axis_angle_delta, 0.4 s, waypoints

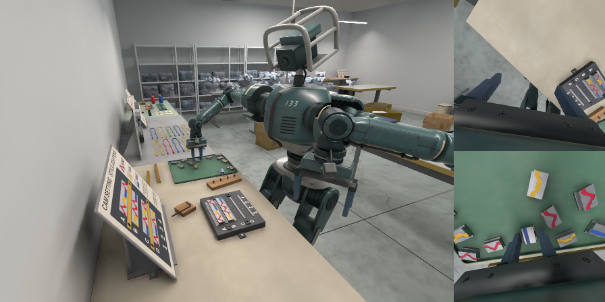R 262 -499 25, 1 0 -100, 99 -14 1, 34. L 297 349 232, 0 0 -100, 39 -92 0, 110. Base. Camera 752 634 574, -49 -79 -38, -85 53 0

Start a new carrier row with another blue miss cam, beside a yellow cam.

right position: 0.0 0.1 -0.2; gripper: 1.2
left position: 0.0 0.0 0.0
base: 0.0 0.0 0.0
